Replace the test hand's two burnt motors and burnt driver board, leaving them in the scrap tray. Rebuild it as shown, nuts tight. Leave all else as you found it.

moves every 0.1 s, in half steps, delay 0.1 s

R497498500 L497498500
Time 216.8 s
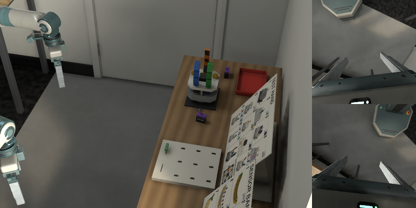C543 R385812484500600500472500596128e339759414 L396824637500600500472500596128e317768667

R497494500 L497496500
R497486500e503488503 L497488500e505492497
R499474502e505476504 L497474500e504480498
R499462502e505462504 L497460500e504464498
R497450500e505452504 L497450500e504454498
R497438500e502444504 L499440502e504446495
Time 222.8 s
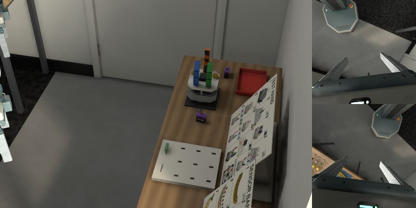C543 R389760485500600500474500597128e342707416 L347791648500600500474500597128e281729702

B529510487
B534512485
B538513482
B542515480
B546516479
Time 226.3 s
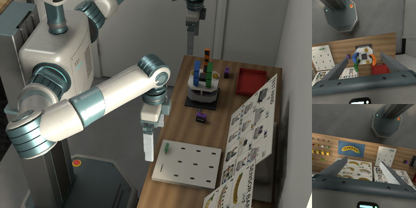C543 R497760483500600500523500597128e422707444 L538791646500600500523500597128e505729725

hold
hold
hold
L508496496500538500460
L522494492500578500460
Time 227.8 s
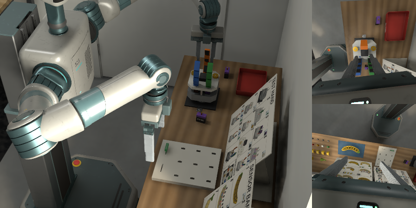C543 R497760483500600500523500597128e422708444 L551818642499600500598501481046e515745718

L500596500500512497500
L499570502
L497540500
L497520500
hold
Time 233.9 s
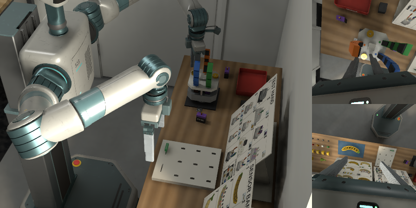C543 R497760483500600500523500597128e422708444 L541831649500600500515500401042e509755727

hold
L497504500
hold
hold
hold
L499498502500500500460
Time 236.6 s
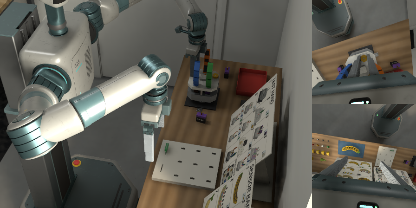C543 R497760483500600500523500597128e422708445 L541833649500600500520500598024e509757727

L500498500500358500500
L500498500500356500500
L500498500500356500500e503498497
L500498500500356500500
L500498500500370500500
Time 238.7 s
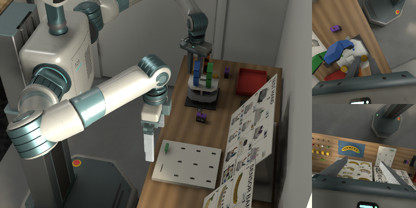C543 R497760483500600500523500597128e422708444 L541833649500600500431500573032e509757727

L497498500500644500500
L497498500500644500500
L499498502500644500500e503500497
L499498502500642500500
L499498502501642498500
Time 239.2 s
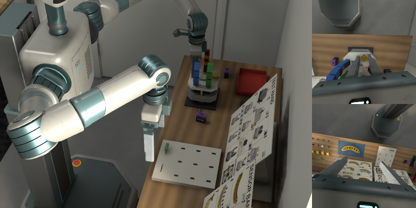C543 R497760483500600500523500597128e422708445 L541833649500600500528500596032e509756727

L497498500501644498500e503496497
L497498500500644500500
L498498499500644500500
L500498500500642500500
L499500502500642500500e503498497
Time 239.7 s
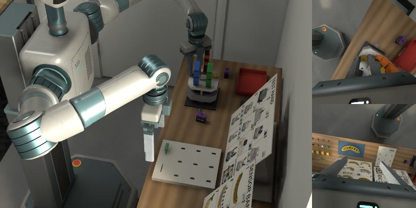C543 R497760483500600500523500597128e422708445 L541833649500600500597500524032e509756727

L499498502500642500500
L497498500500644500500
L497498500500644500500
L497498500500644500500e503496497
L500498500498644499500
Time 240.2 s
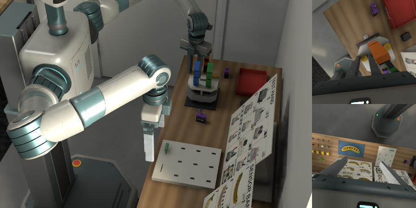C543 R497760483500600500523500597128e422708445 L541833649499600500570501429032e509756727

L500498500498642499500
L497500500500642500500
L497500500501642498500e504500495
L497498500501644498500
L499498502500642500500
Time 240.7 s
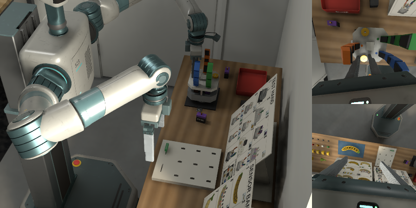C543 R497760483500600500523500597128e422708444 L541833649500600500474500403032e509756727

L499498502500634500500
L499498502500594500500e501500498
hold
L498498499500518500500
hold
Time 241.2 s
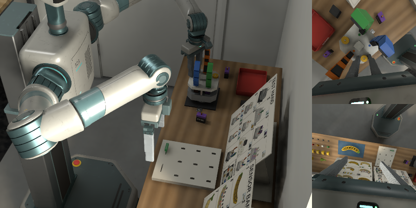C543 R497760483500600500523500597128e422708444 L541833649500600500423500437032e509756727

hold
L499498502
hold
L499498502500494500468
L497498500500484500500
L499498502500454500500
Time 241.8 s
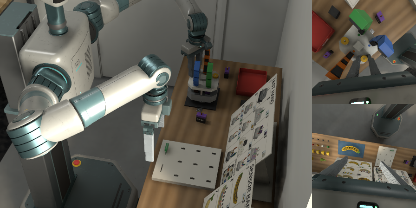C543 R497760483500600500523500597128e422708444 L541833649500600500423500436024e509756727

L499498502498416499500e499500502
L499498502498382499500
L497498500500364500500
L497498500500358500500e503496497
L497498500500358500500
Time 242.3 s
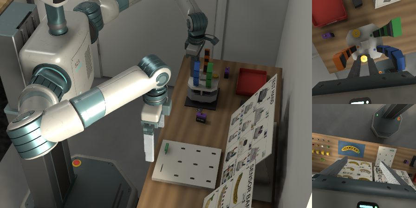C543 R497760483500600500523500597128e422708444 L541833649500600500483500402024e509756727

L497498500500358500500
L497498500500358500500
L497498500498356499500e500498500
L497498500498356499500
L498498499498356499500
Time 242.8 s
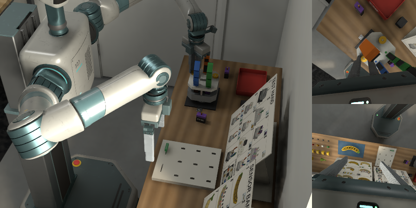C543 R497760483500600500523500597128e422708445 L541833649500600500576500435024e509756727

L498498499500358500500
L498498499498356499500e501500498
L498498499498356499500
L498498499498356499500
L498498499498358499500e500498500
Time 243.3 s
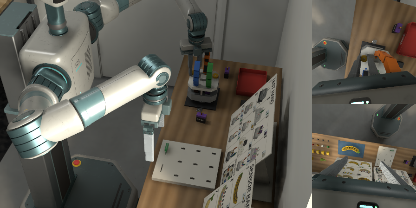C543 R497760483500600500523500597128e422708444 L541833649500600500594500533024e509756727

L498498499498358499500
L500498500500356500500
L500498500500356500500
L500498500500356500500e503502497
L500498500500356500500
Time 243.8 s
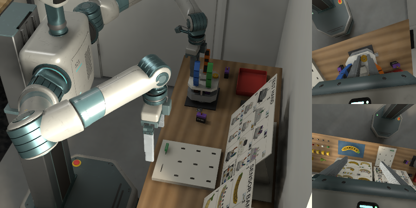C543 R497760483500600500523500597128e422708445 L541833649500600500520500598024e509757727

L500498500500356500500
L500498500498356499500e500500500
L500498500498358499500
L500498500500358500500
L500498500500360500500e503496497
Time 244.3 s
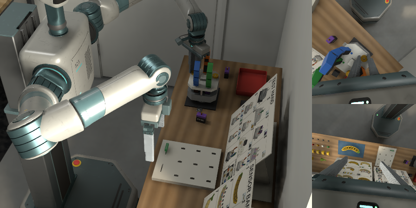C543 R497760483500600500523500597128e422708445 L541833649500600500425500567024e509757727

L499498502500384500500
L499498502500428500500
hold
hold
hold
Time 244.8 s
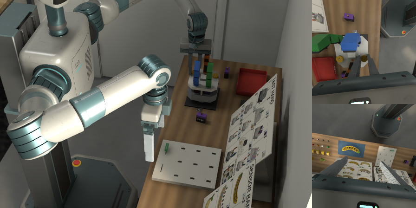C543 R497760483500600500523500597128e422709445 L541833649500600500401500511024e509756727

hold
L499498502500510500510
L499498502500528500508
L499498502500566500500
L497498500500602500500
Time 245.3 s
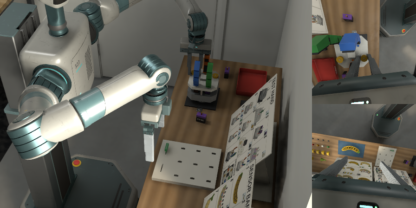C543 R497760483500600500523500597128e422709445 L541833649500600500403500526032e509756727

L498498499500628500500e502498501
L498498499500638500500
L498498499500642500500
L497500500500642500500
L499498502498644499500e501498496
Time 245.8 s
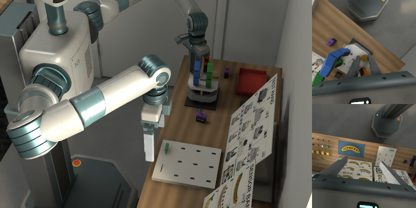C543 R497761483500600500523500597128e422708444 L541833649500600500467500594032e509757727

L499498502498644499500
L499498502501644498500
L497498500501642498500e504496495
L497498500501642498500
L497498500500644500500
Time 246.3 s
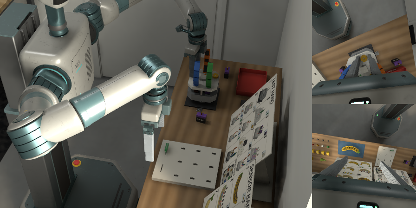C543 R497760483500600500523500597128e422708445 L541833649500600500564500577032e509756727

L499500502500644500500
L499500502500644500500e503500497
L499498502500642500500
L497498500501642498500
L497498500501642498500e504498495
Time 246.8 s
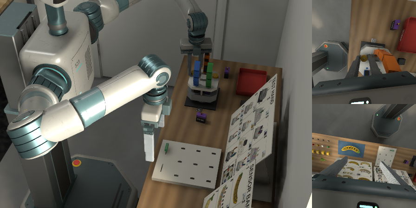C543 R497760483500600500523500597128e422708445 L541833649500600500599500483032e509756728

L498498499501644498500
L500498500500644500500
L500498500500644500500
L499498502500644500500e501500498
L499498502500642500500
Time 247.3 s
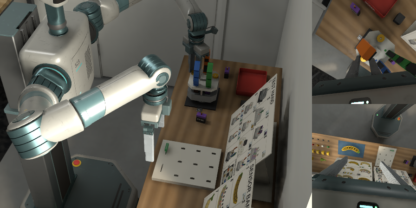C543 R497760483500600500523500597128e422708444 L541833649500600500535500406032e509756727

L497498500500642500500
L497498500500642500500e501494498
L498498499500642500500
L500498500500634500500
L497498500500594500500
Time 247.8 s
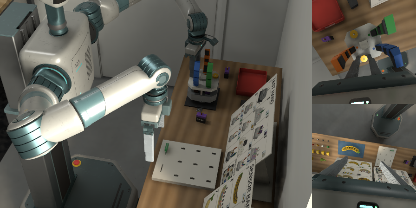C543 R497761483500600500523500597128e422708445 L541833649500600500438500421032e509756727

L499498502500550500500
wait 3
L497500500
hold
hold
L497500500
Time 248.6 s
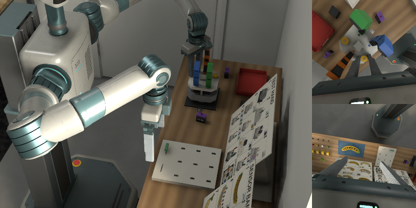C543 R497760483500600500523500597128e422708445 L541833649500600500423500437032e509756727

hold
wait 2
L497498500498490499468
L497498500498472499500
L497498500500436500500
L497498500500398500500e504496495
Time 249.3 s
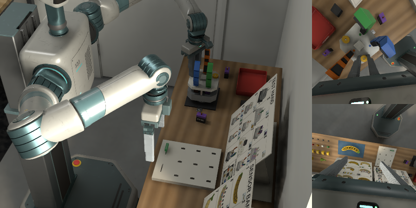C543 R497760483500600500523500597128e422708445 L541833649500600500433500426024e509756727

L497498500500372500500
L497498500500362500500
L497498500500358500500
L497498500498356499500e500498500
L497498500498356499500
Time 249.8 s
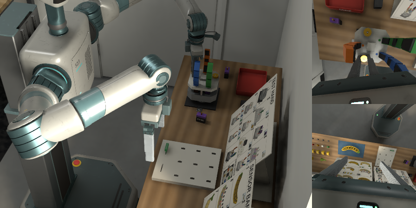C543 R497761483500600500523500597128e422708445 L541833649500600500524500403024e509756727

L497498500498356499500
L497498500500358500500
L497498500498358499500e501500498
L497498500498356499500
L497498500498356499500
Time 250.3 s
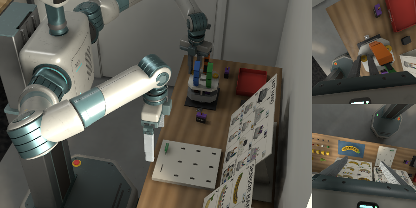C543 R497760483500600500523500597128e422708445 L541833649500600500596500471024e509756727

L497498500498356499500e500498500
L497498500498356499500
L497498500500356500500
L497498500500358500500
L497498500500358500500e504498495
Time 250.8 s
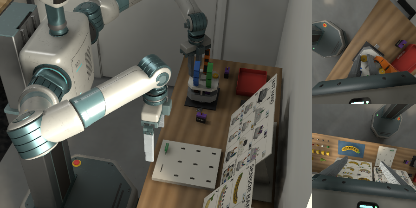C543 R497760483500600500523500597128e422708445 L541833649500600500573500568024e509757727

L497498500500356500500
L497498500498356499500
L497498500498356499500
L497498500498358499500e501500498
L497498500497356500500
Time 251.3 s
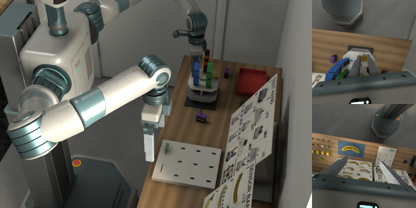C543 R497760483500600500523500597128e422708445 L541833649500600500478500598024e509757727

L497498500497356500500
L497498500498356499500e501500498
L497498500498358499500
L497498500498368499500
L497498500498406499500
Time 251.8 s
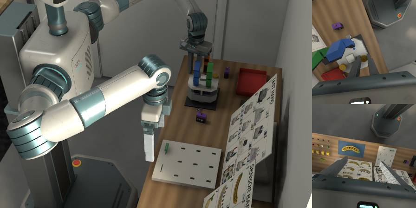C543 R497760483500600500523500597128e422708444 L541833649500600500405500532024e509757727

hold
hold
hold
hold
L497498500500500500500
hold
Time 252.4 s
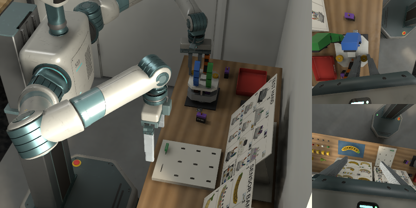C543 R497760483500600500523500597128e422708444 L541833649500600500401500510024e509757727

hold
L497498500500512500510
L497498500500528500508
L498498499500566500500e503492497
L500498500500602500500
L500498500500628500500
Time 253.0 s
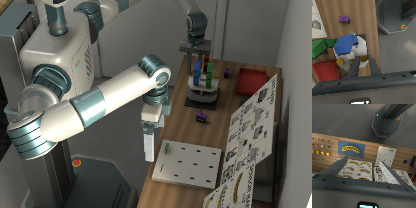C543 R497761483500600500523500597128e422709445 L541833649500600500409500541032e509756727

L499496502500638500500
L499498502500642500500e503496497
L497498500500644500500
L497498500500644500500
L497500500500644500500
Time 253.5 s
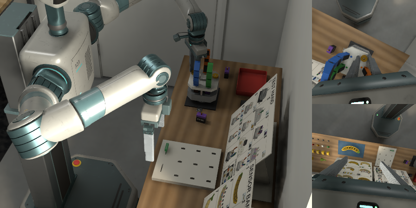C543 R497760483500600500523500597128e422708445 L541833649500600500487500599032e509756727

L499498502500642500500e503498497
L499498502500642500500
L499498502501644498500
L497500500501644498500
L498498499500644500500e504500495
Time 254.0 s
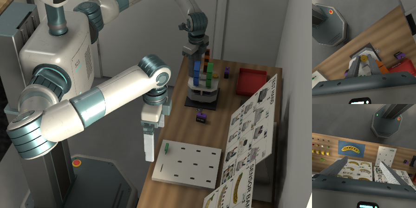C543 R497760483500600500523500597128e422708445 L541833649500600500579500561032e509756727

L500498500500642500500
L500498500500642500500
L497498500500644500500e503498497
L497498500500644500500
L497498500498644499500
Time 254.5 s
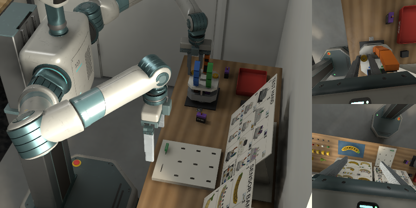C543 R497760483500600500523500597128e422708445 L541833649500600500593500463032e509756727

L499498502498642499500e500500500
L499498502498642499500
L499498502501642498500
L497500500501644498500e503498497
L497500500501644498500
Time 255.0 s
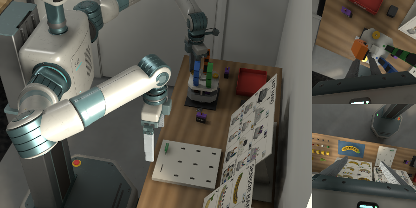C543 R497761483500600500523500597128e422708444 L541833649500600500515500401032e509756727

L498498499500644500500
L500496500500642500500e503498497
L499498502500632500500
L499498502500594500500
hold
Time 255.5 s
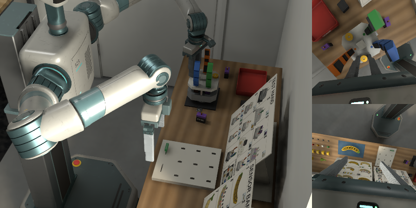C543 R497760483500600500523500597128e422708444 L541833649500600500428500431032e509756727

L497498500500518500500
hold
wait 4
L500498500
hold
hold
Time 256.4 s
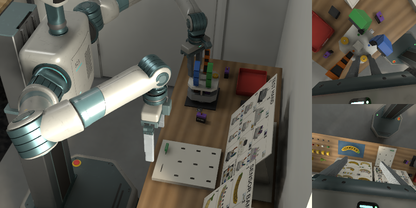C543 R497760483500600500523500597128e422708444 L541833649500600500422500437032e509756727

hold
L499498502500490500468
L499498502500472500500
L499498502500434500500
L497498500500398500500e503494497
L497498500500372500500
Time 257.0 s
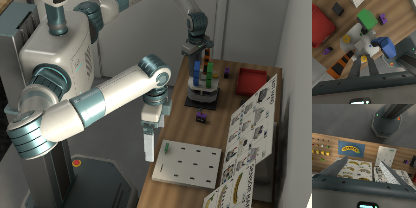C543 R497760483500600500523500597128e422708444 L541833649500600500438500421024e509756727

L497498500500362500500
L497498500500358500500
L497498500500356500500e503500497
L497498500500356500500
L497498500500356500500
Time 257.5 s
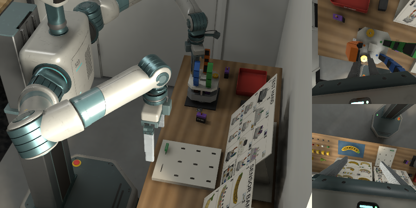C543 R497760483500600500523500597128e422708445 L541833649500600500533500406024e509756727

L498498499500358500500e504498495
L498498499498358499500
L498498499498356499500
L498498499498356499500
L498498499500356500500e504496495
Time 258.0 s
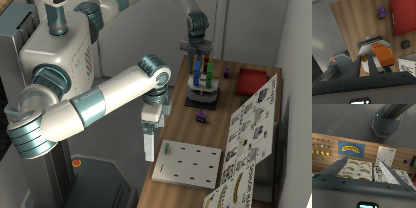C543 R497760483500600500523500597128e422708445 L541833649500600500598500481024e509756727

L498498499500356500500
L498498499498356499500
L498498499498356499500
L498498499498358499500e500498500
L498498499500358500500
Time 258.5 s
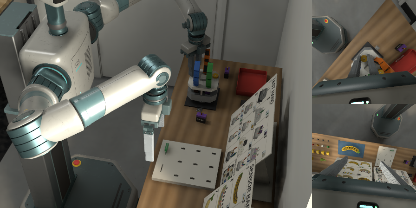C543 R497760483500600500523500597128e422708445 L541833649500600500566500575024e509756727

L500498500500358500500
L500498500500356500500
L500498500498356499500
L500498500498356499500e500496500
L500498500498356499500
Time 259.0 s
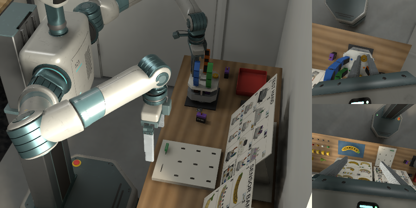C543 R497760483500600500523500597128e422708445 L541833649500600500469500595024e509756727

L500498500498356499500
L500498500498358499500
L500498500498368499500
L500498500498406499500
hold
